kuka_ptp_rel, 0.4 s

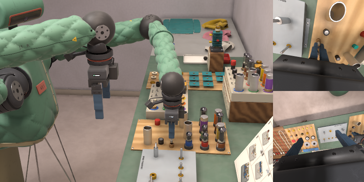R joints 15 118 5 116 124 -96 25, 508 -539 347, 0 0 -100, 0 100 0, 110. L joints 102 7 -100 92 -78 81 -100, 701 -223 57, 0 1 -100, 6 100 1, 8. Torso joints 488. Base. Camera 676 -1408 793, -8 90 -42, 100 7 -3

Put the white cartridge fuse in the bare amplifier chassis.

R: PTP_REL {A1 -0.11, A2 0.05, A3 0.08, A4 -0.02, A5 0.03, A6 0.03, A7 0.01}
L: PTP_REL {A1 2.54, A2 7.28, A3 0.83, A4 6.62, A5 1.49, A6 1.33, A7 -0.70}
L: GRIP(0.0)
